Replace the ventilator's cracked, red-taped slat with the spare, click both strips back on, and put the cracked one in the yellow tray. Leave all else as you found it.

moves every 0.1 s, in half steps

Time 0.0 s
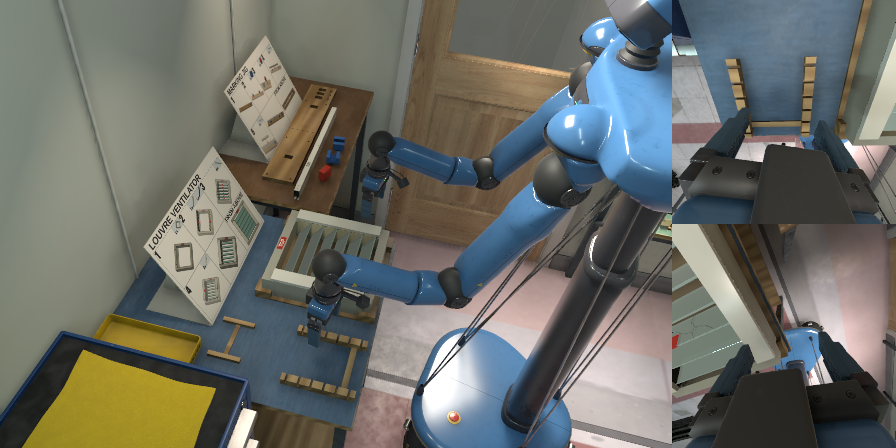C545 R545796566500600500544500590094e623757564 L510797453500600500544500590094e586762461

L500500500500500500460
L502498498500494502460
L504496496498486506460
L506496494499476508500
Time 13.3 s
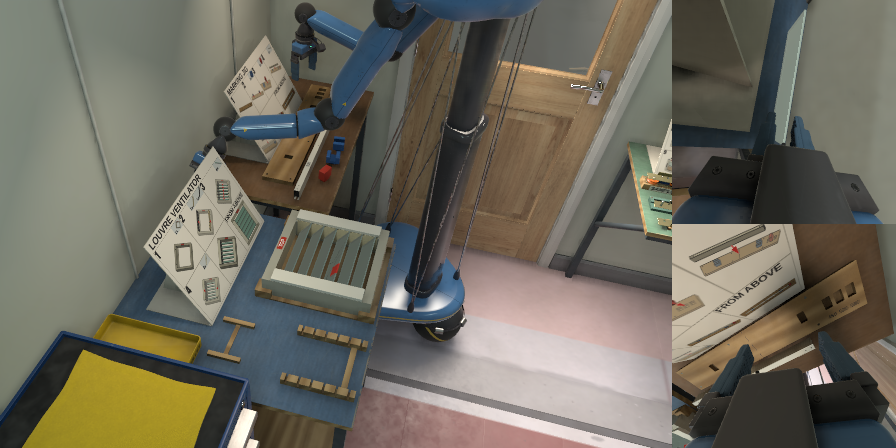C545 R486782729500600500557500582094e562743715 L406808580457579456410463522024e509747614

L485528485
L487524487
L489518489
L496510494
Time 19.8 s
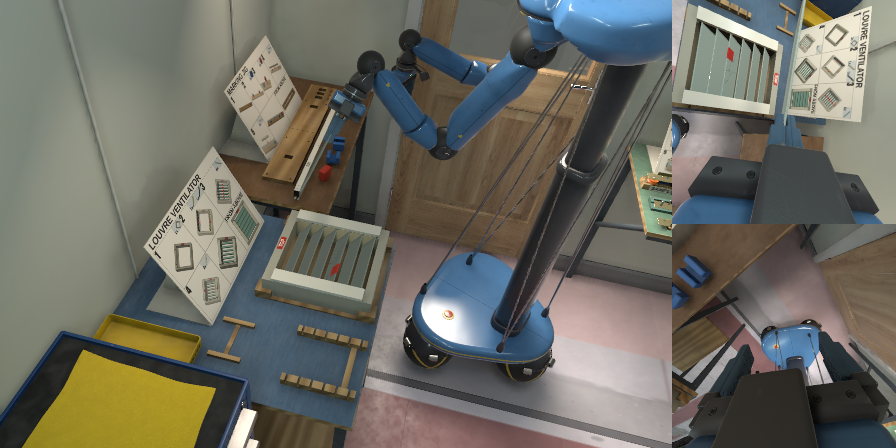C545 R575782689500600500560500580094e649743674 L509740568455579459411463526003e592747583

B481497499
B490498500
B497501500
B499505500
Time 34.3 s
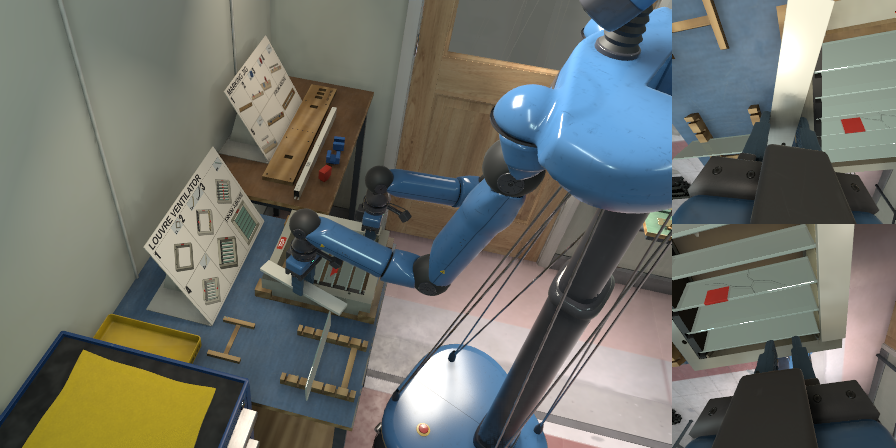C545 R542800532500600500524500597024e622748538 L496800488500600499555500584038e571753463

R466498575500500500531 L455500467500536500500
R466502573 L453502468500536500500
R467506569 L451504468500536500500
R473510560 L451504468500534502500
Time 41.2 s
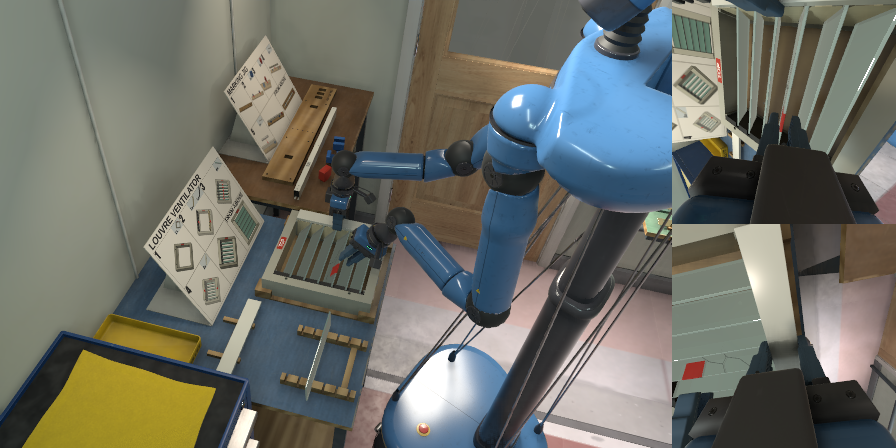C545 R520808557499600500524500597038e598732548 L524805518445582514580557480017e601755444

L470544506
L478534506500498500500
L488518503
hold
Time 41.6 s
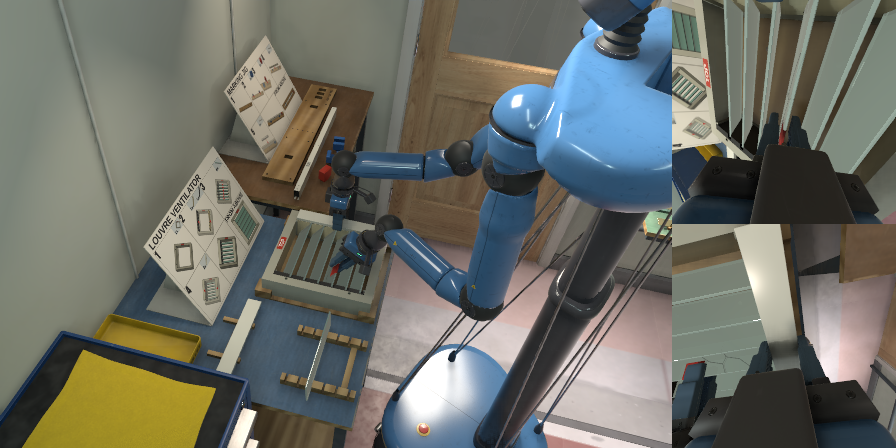C545 R520808557499600500524500597038e598733548 L518814519445582513580557481017e598756448

hold
L502498500500500502483
hold
L500500500
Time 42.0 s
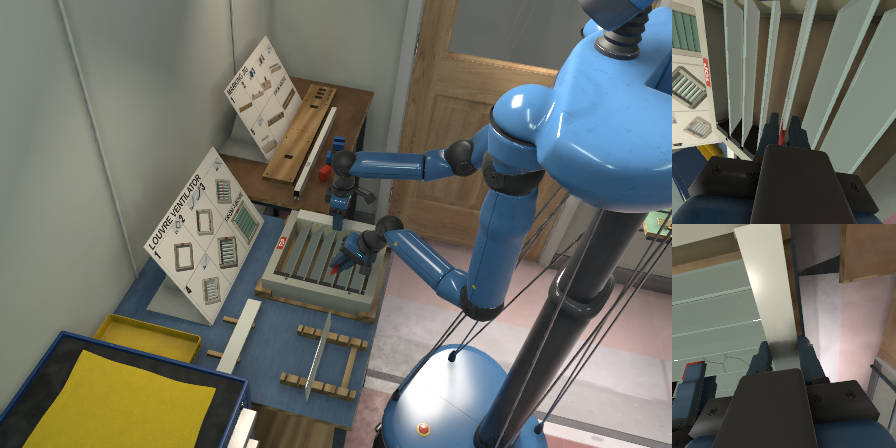C545 R520808557499600500524500597038e598732548 L518814519444582513579558481017e598756448

hold
hold
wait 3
L500498500500500500500
hold
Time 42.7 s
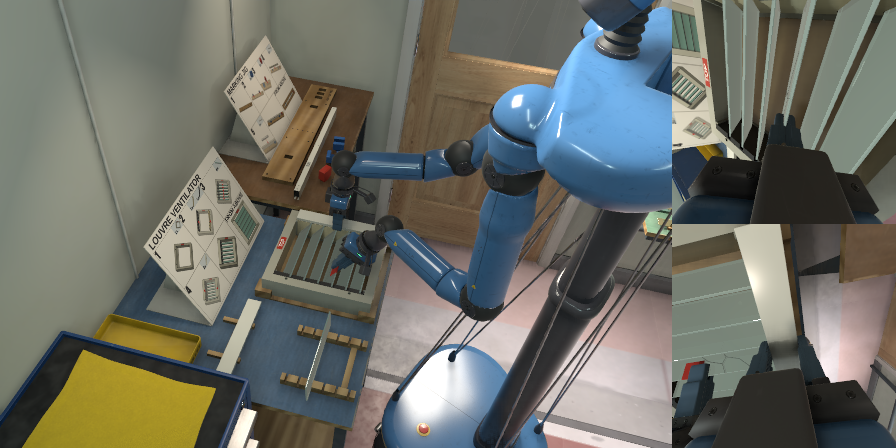C545 R520808557499600500524500597038e598732548 L518814519444582513580557481003e598756448

L498502500
R500494500 L496506500
R500480500
R500464502
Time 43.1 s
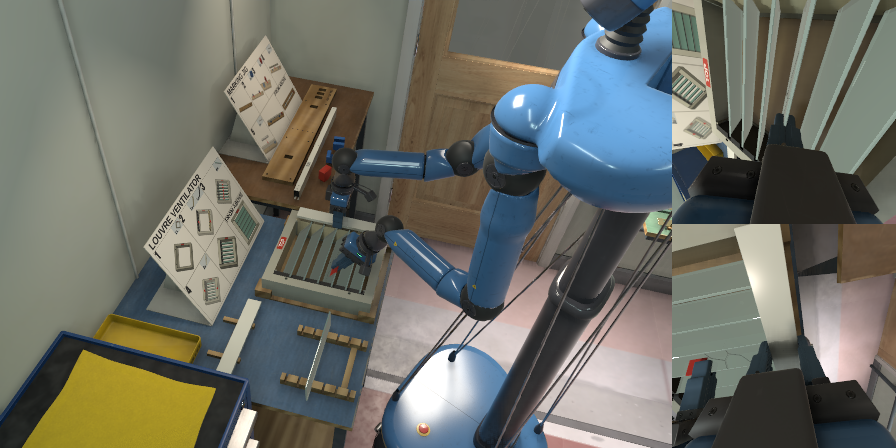C545 R520806557499600500524500597038e599733548 L518814519444582513579558481003e598756448

R501458510
R504454522
R507460534 L498502500
R509468539 L500500500
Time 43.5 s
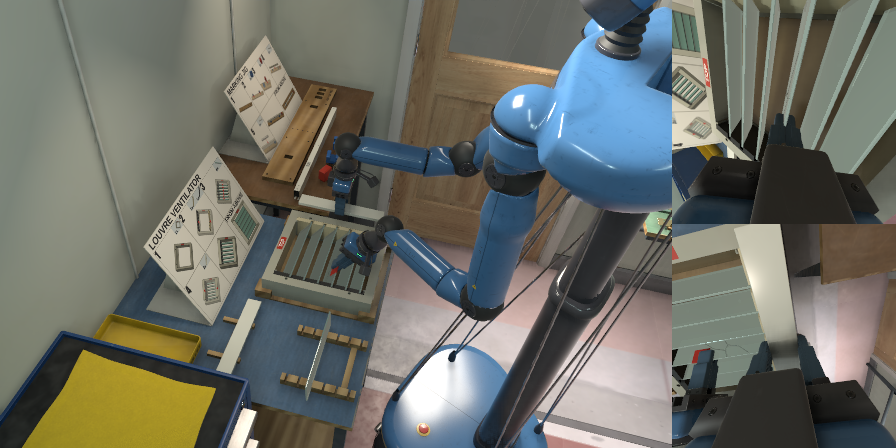C545 R522796563499600500524500597038e601734550 L518814519444582513579558481003e598756448

R506482526 L502498500
R503494508
hold
L500498498
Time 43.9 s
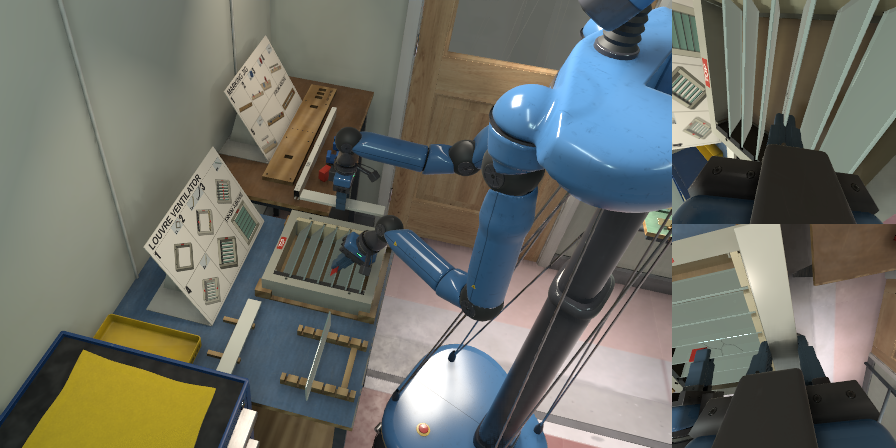C545 R522795565499600500524500597038e601735551 L518814519444582513580557481003e598756448

hold
hold
R500500500
L502496502
R502500500
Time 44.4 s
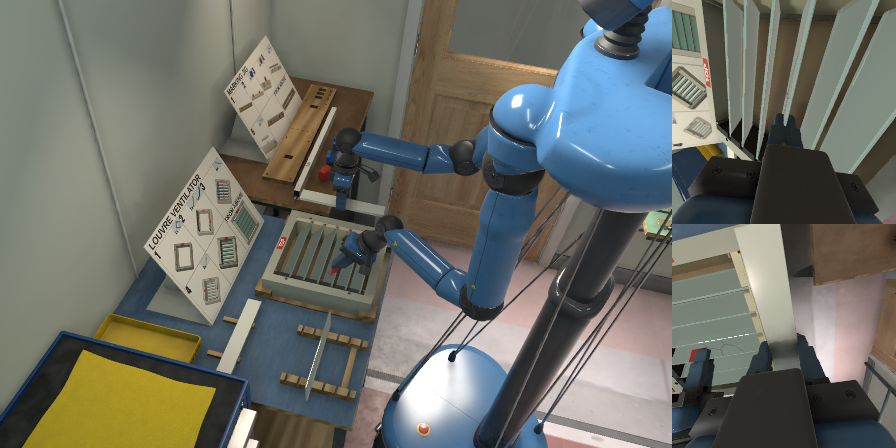C545 R522795565499600500524500597038e601734551 L518814519444582513579557481003e598756448

hold
hold
hold
L520472494
L539444489
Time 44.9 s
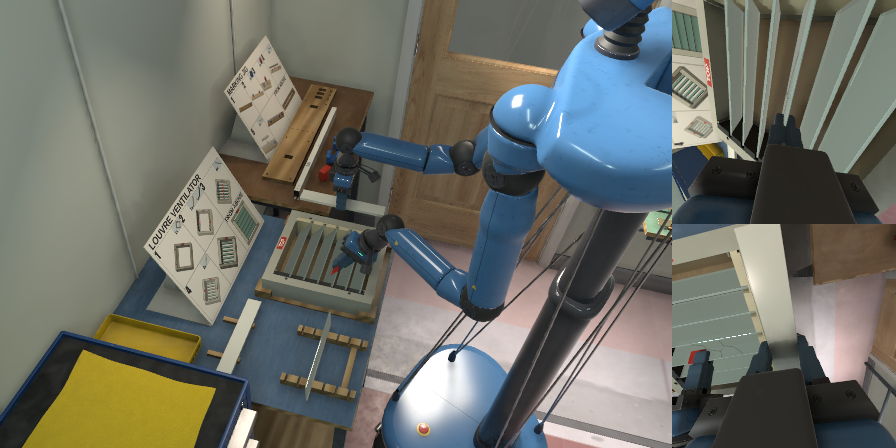C545 R522795565499600500524500597038e601735551 L518813519444582513580557481003e599756447

L549426488
L549424484500500498500
L530438468500500494500
L504458450497500490500
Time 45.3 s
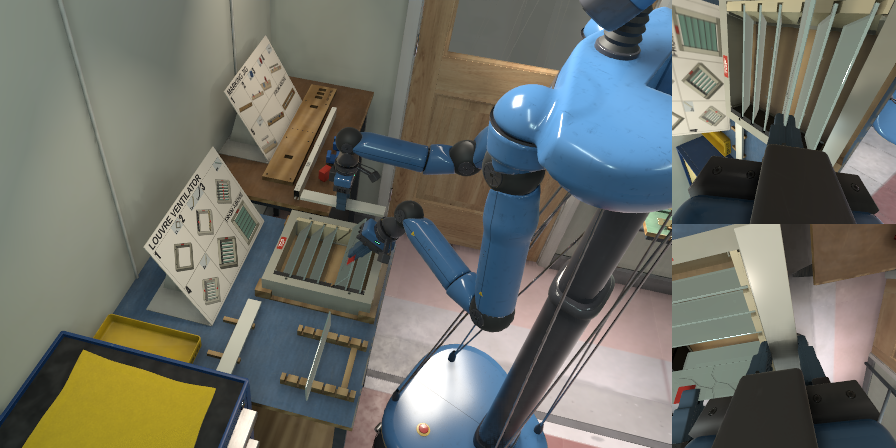C545 R522795565499600500524500597038e601735551 L529796514446583513581556480003e603754439

L477478432495500484500
L458492419494500480500
L451498414494498480500
L449498414494498480500
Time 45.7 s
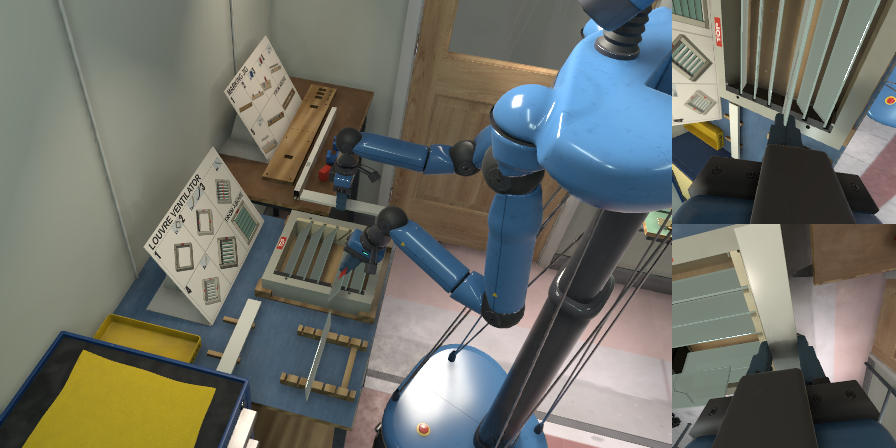C545 R522795565499600500524500597038e601735551 L521794497458590510588543478003e608754444

L449498414494500480500
L449498412494500480500
L451498412492500481500
L449498412492500481500
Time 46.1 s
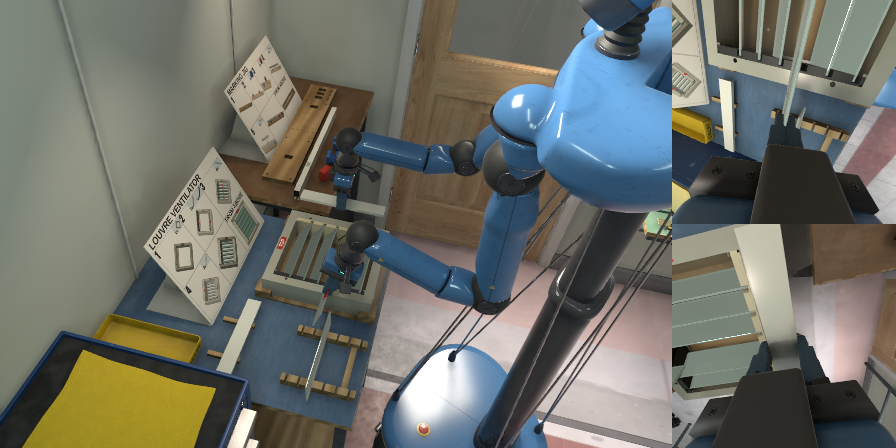C545 R522795565499600500524500597038e601735551 L510794478473596507593528477003e601756453

L449498412494498478500
L449498414494498478500
L451502414492500479500
L451512416492500481500
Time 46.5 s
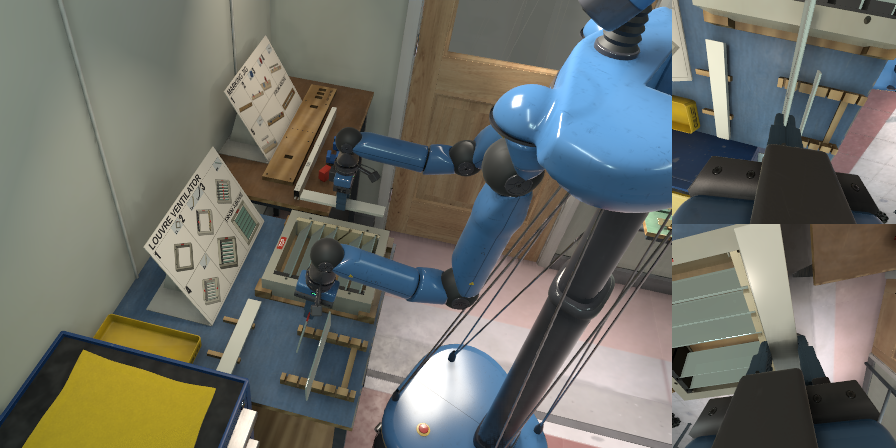C545 R522795565499600500524500597038e601735551 L499794459489599503596512476003e584756456

L458536427495500482500
L467556442495500486500
L479556462495500492500
L488544481498498496500
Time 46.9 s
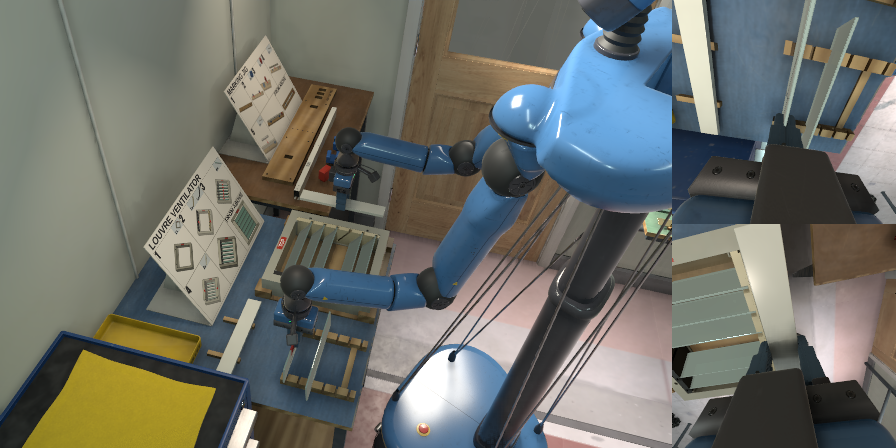C545 R522795565499600500524500597038e601735551 L492804445499600500597501476003e572754454

L495524492
hold
hold
hold
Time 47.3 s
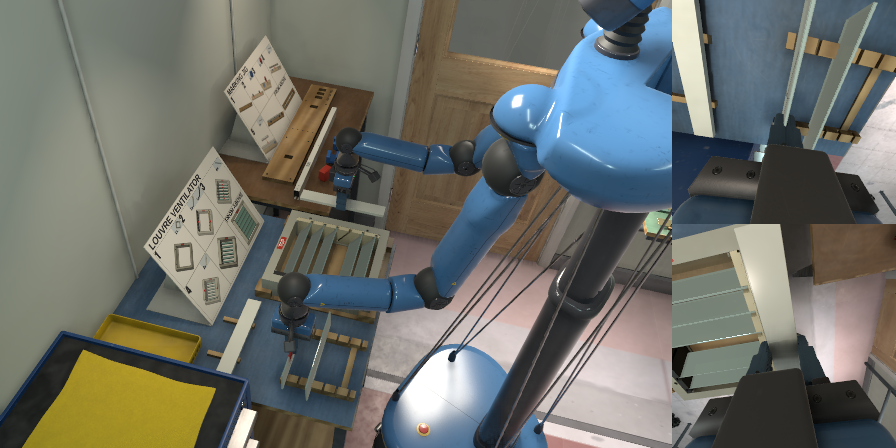C545 R522795565499600500524500597038e601735551 L491807444500600500597500477003e571754453

L500506502500502500500
L498512502498502500500
L498516502
L500518500
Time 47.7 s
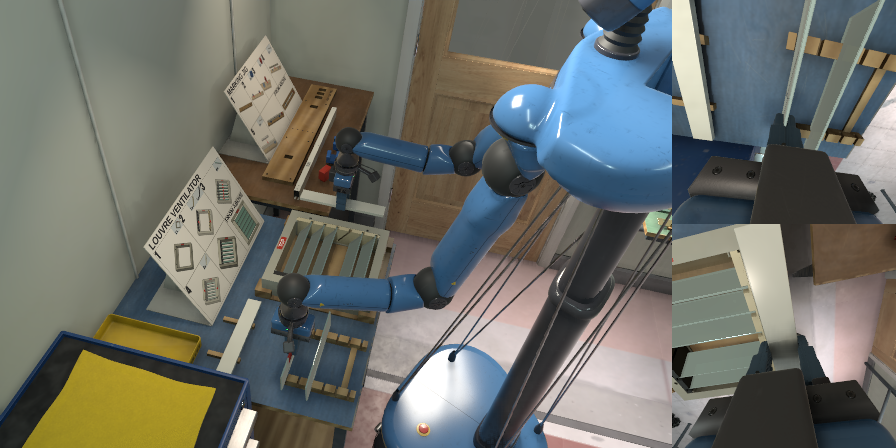C545 R522795565499600500524500597038e601735551 L491810445500600499597500476003e571754454

L500518500
L500516500
hold
L502500500
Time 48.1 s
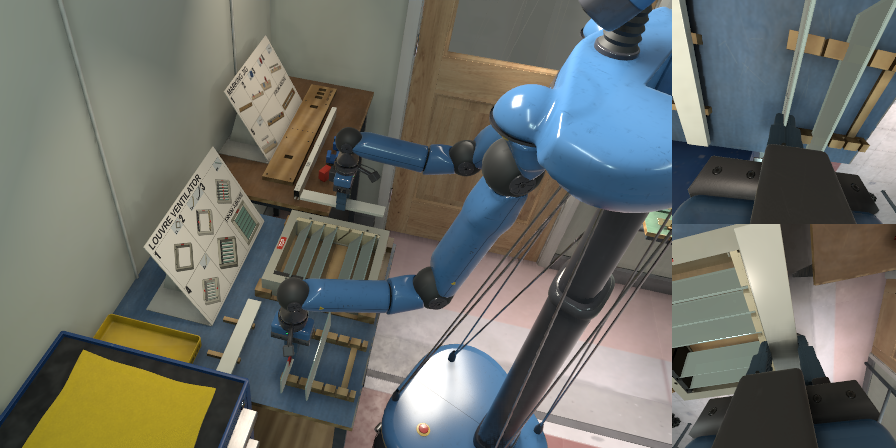C545 R522795565499600500524500597038e601735551 L491814445500600499597500476003e571754454

hold
hold
L500500500500500500519
hold
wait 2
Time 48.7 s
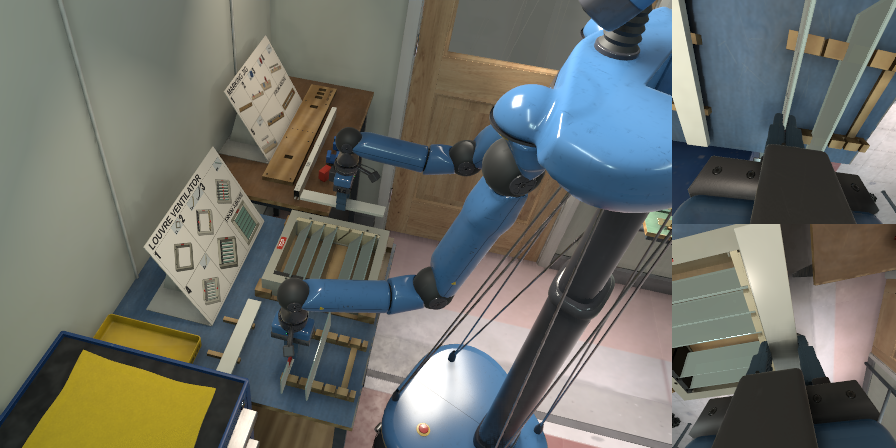C545 R522795565499600500524500597038e601735551 L491814445500600499597500476006e571754454

hold
hold
L500494500
L502476500
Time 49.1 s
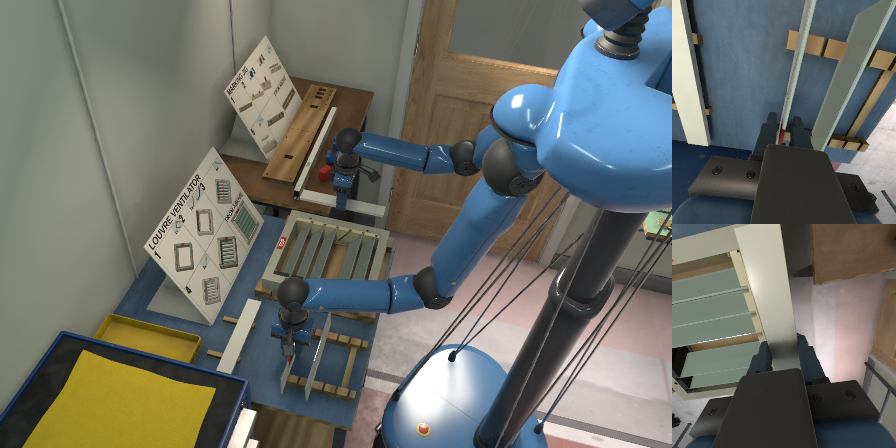C545 R522795565499600500524500597038e601735551 L491813445500600499597500476022e571754454

L504456500
L522452494
L541462489
L557480485
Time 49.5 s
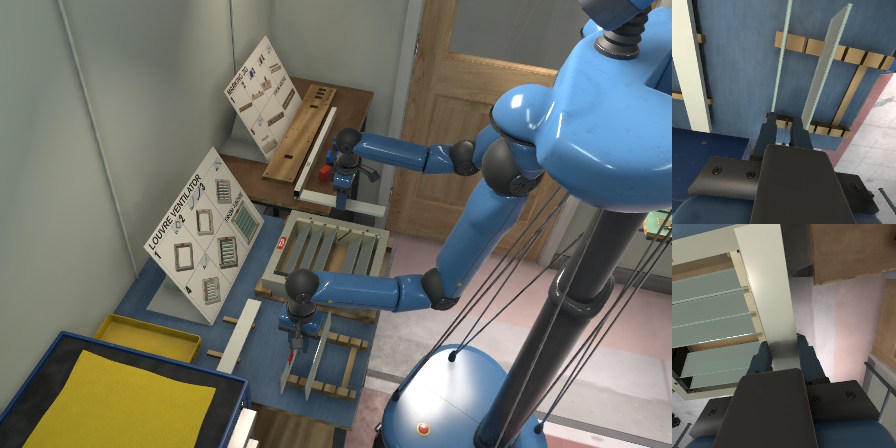C545 R522795565499600500524500597038e601735551 L497804443499600499597500476022e575755454

L561494485502500498500
L551502488
L533502491
L516500495
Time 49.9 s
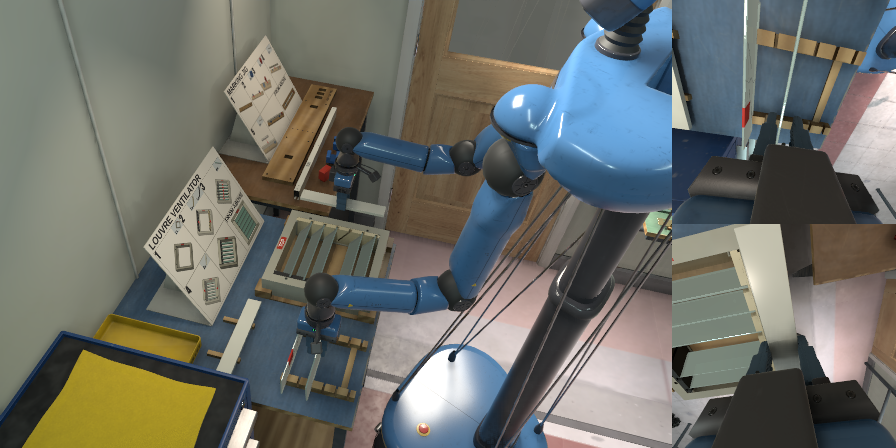C545 R522795565499600500524500597038e601735551 L506804441500600500597500476022e584756455

L504500498
hold
hold
L500522500
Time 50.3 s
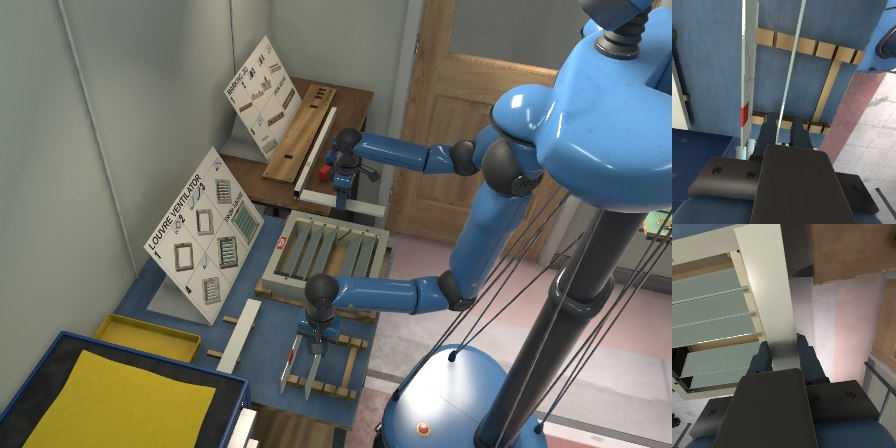C545 R522795565499600500524500597038e601735551 L507804441500600500597500476022e585756455

L500544498502498500500
L500548498
L500538500500500502500
L500522500
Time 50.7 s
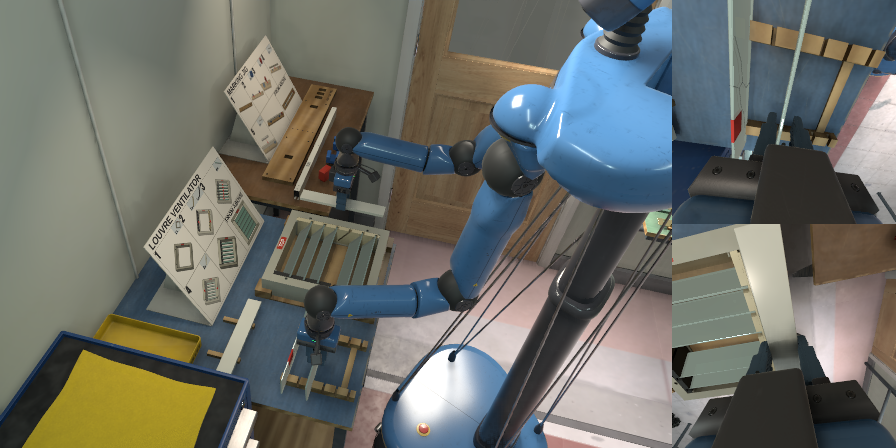C545 R522795565499600500524500597038e601735551 L507813441500600500597500476022e585756455

hold
hold
L502498502500500500478
hold
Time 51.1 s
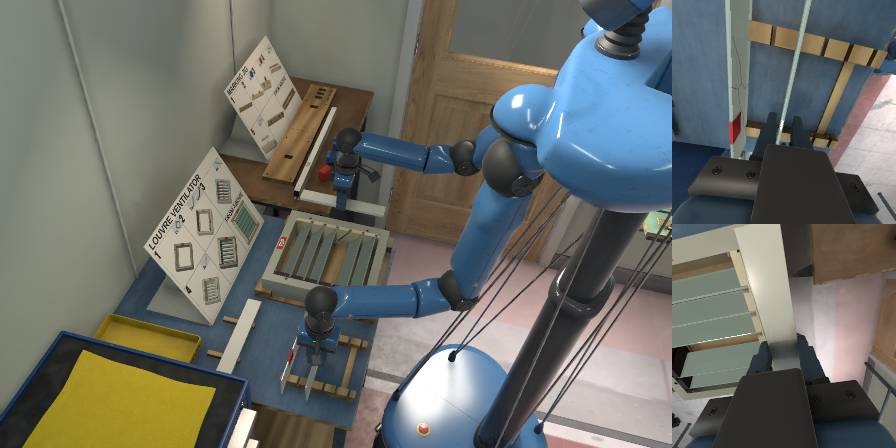C545 R522795565499600500524500597038e601735551 L507814441500600500597500476022e585756455

L500500500
hold
hold
hold
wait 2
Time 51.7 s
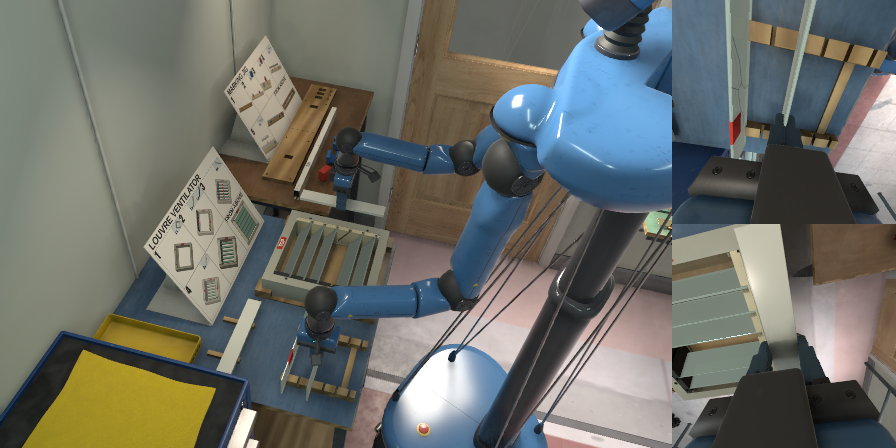C545 R522795565499600500524500597038e601735551 L507814441500600500597500476003e585756455

L500482500
L500462500
L500442500
L502428504
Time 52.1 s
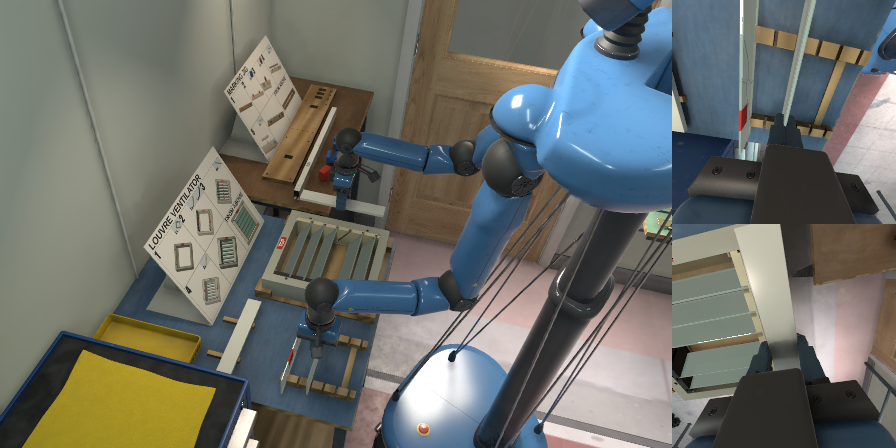C545 R522795565499600500524500597038e601735551 L507805441500600500597500476003e585756455

L508420521502500504500
L513424543503500510500
L522452571505500516500
L529482590508500519500
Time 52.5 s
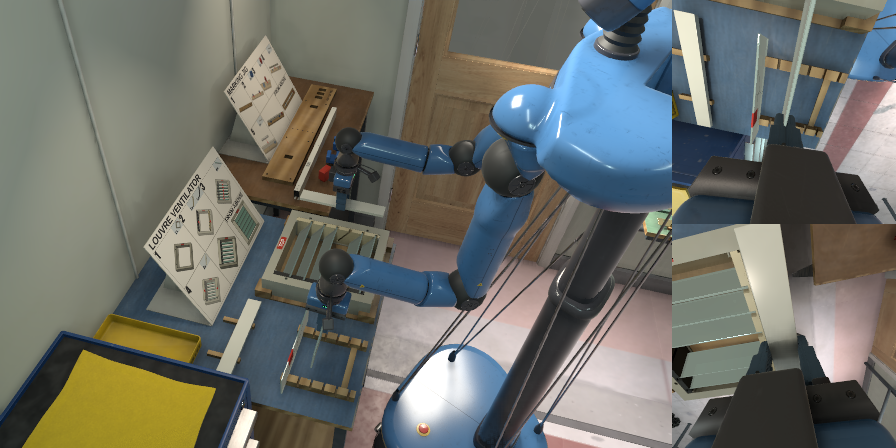C545 R522795565499600500524500597038e601735551 L510792453490600502597510477003e590756456

L532496600510502521500
L532498602510502521500
L532500602510500521500
L530500602510500523500
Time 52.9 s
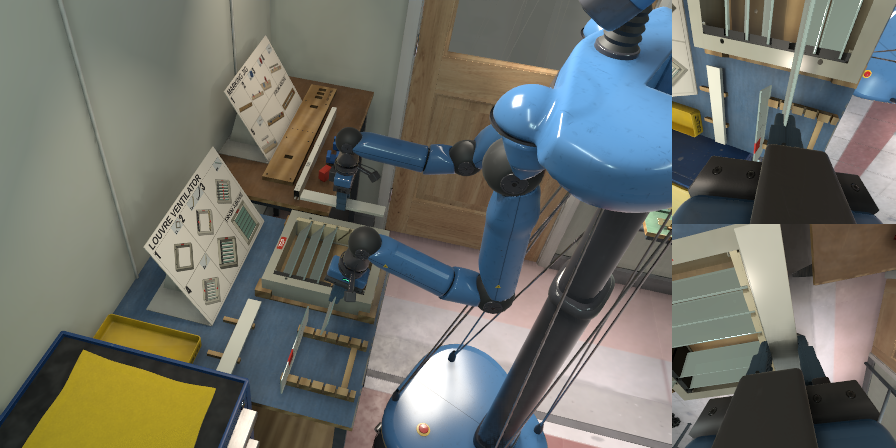C545 R522795565499600500524500597038e601735551 L517791475474596508594527477003e605755453

L530498600510502523500
L532498600510502521500
L532502602510502521500
L530504602510502523500
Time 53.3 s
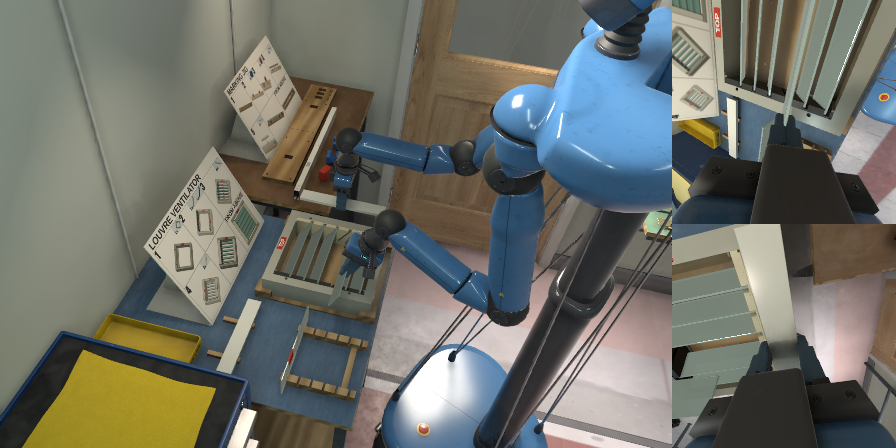C545 R522795565499600500524500597038e601735551 L523791497458590513587544479003e611754443

L530516598508502521500
L529526590508502519500
L522528571507502515500
L516526549505502510500
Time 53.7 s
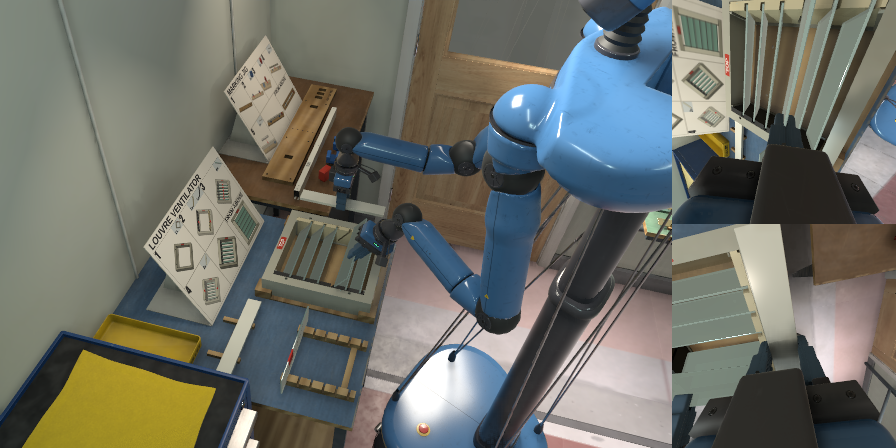C545 R522795565499600500524500597038e601735551 L528797515447583517581556480003e605754438

L508516525504500506500
L503504508502500502500
hold
hold
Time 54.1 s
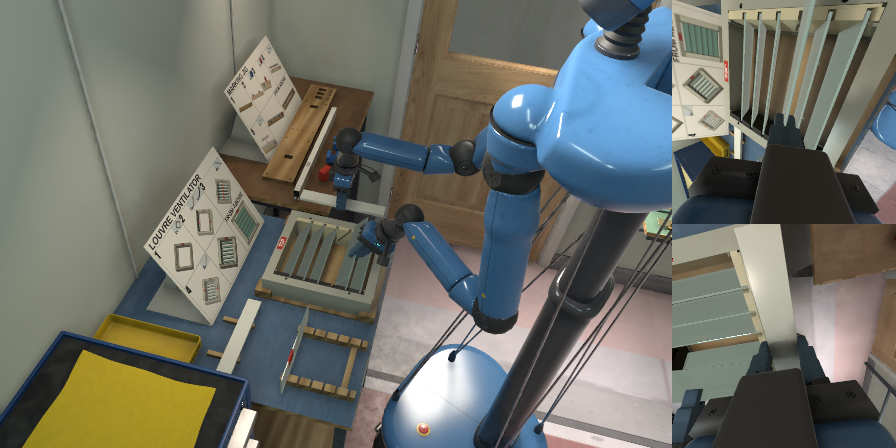C545 R522795565499600500524500597038e601735551 L529798517446582518580557481003e603754438

L498504502
L494508504500502500500
L492510503
L494508500
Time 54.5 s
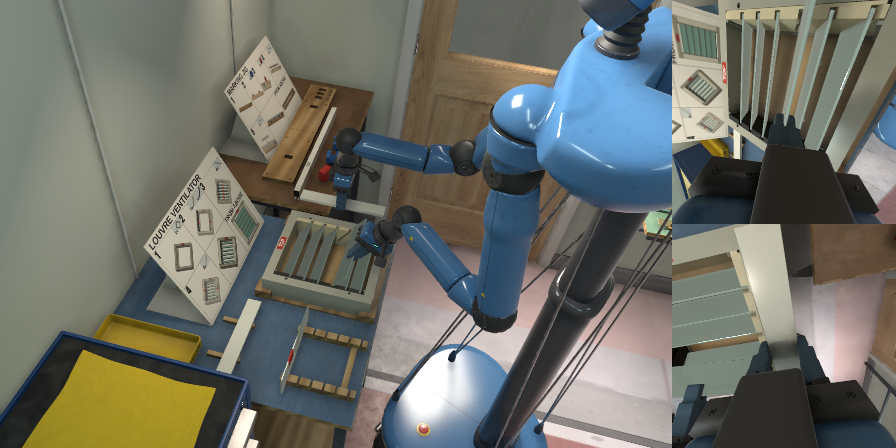C545 R522795565499600500524500597038e601735551 L528800517446582519580557480003e603754439

L496506498
L496504496
L496506498498498500500
L494508502494496500500
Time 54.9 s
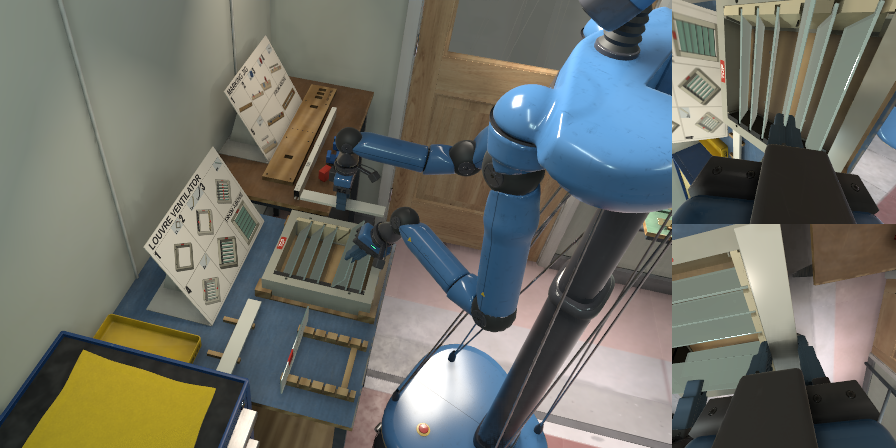C545 R522795565499600500524500597038e601735551 L526802517446582517580557480003e603754440

L492510507494496500500
L492510505
L494506502
hold
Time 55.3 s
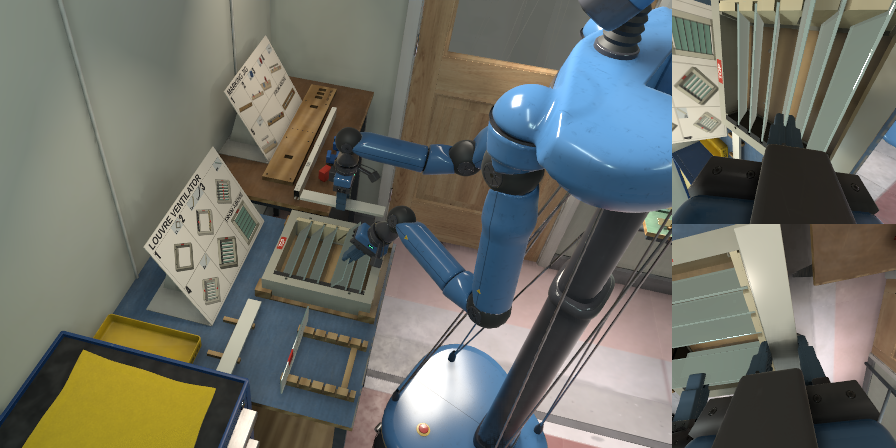C545 R522795565499600500524500597038e601735551 L525804518446583515580556480003e601755443

L502498500500500502500
hold
hold
L488516503
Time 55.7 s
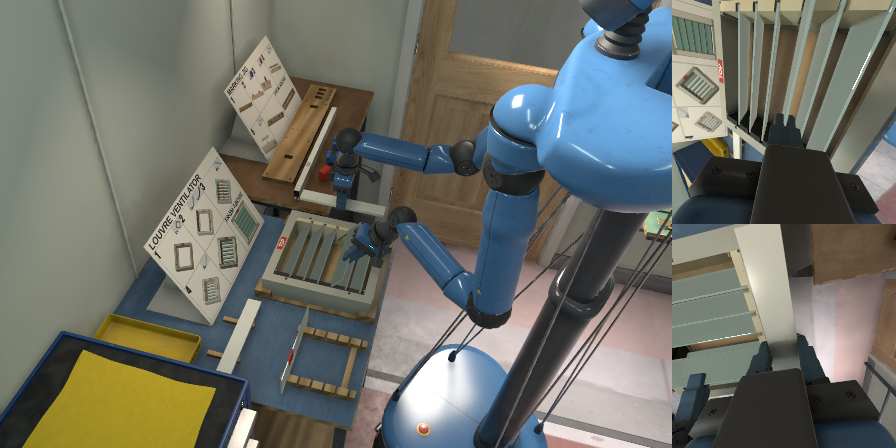C545 R522795565499600500524500597038e601735551 L525804518445582515580557480003e601755442

L478534506
L474540506
L474538506
L480528506
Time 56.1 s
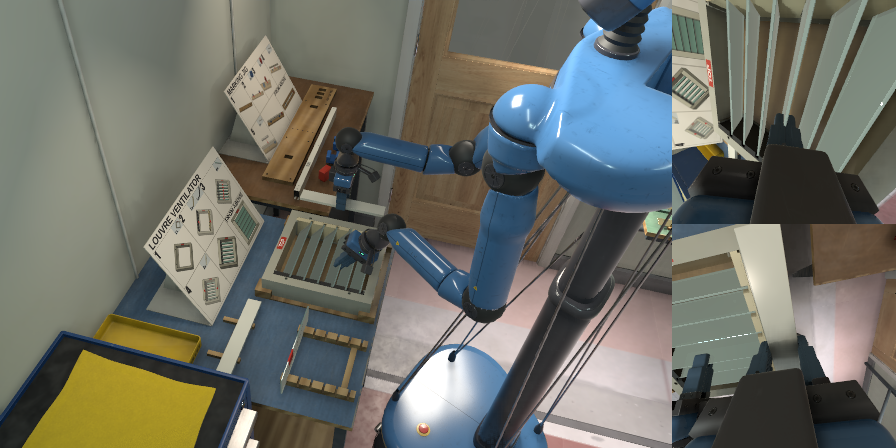C545 R522795565499600500524500597038e601735551 L519812519445582514580557480003e599756447

L488516503
L496506500
L500500500500500500500
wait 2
L502500500500500500514
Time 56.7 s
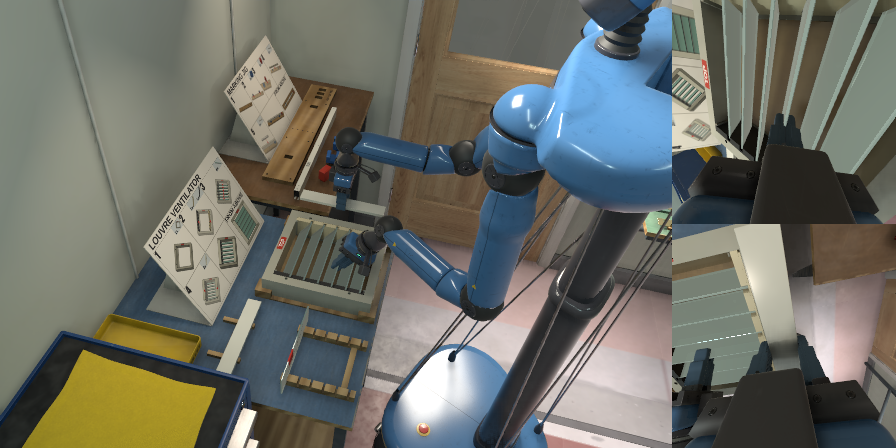C545 R522795565499600500524500597038e601735551 L518814519445582514580557480003e598756448

hold
hold
hold
L500498500
hold
